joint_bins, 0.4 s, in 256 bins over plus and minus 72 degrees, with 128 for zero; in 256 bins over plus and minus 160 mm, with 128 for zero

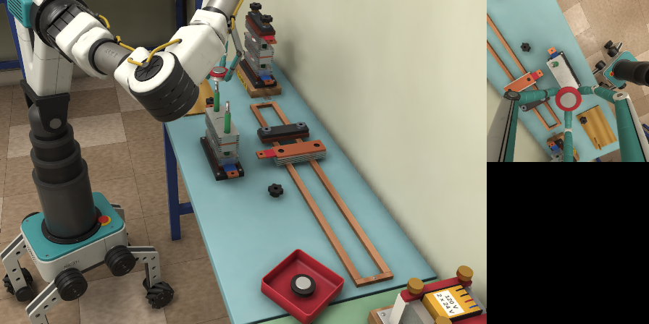R joints 42 96 -3 119 -70 115 110, 322 -396 246, 0 0 -100, -19 98 0, 40, tips 0 -26 199, 23 14 199, -23 14 199. Torso joints 248. Camera -305 -1292 828, 49 62 -61, 80 -60 4

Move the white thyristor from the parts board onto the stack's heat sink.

145 148 88 134 128 102 114 38 128 128 128 128 128 128 128 128 128 128
